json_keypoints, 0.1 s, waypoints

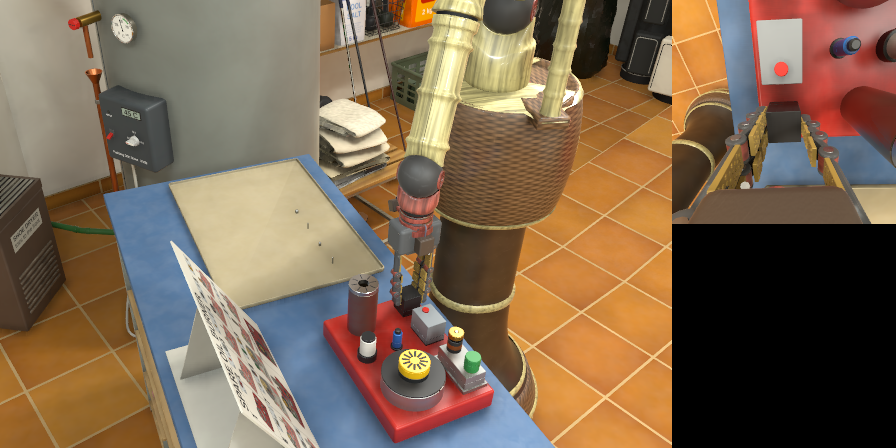R 355 487 91, 0 0 -100, 96 29 0, 39. Base. Camera 685 1513 997, -14 -81 -57, -99 15 2
{"arm": {"points": [355.4, 487.3, 211.2, 327.0, 478.7, 91.3, 383.3, 495.9, 91.1]}, "base": [0.0, 0.0, 0.000]}

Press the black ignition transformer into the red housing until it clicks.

{"arm": {"points": [356.1, 487.4, 213.0, 322.6, 477.5, 93.1, 388.6, 497.6, 92.9]}, "base": [0.6, 0.2, 0.000]}
